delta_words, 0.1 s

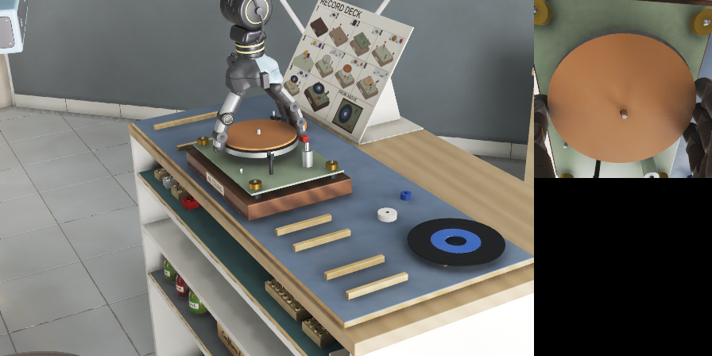R -46 683 1692, 4 100 3, 89 -5 46, 152, tips 0 -93 174, 30 87 178, 0 91 176, -30 88 178. Base. Camera 795, -2 42 91, 100 4 0

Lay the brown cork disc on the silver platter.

R right 0 tipaway 0 close 6t500502501i500498501m500496501r500499500 B500500500
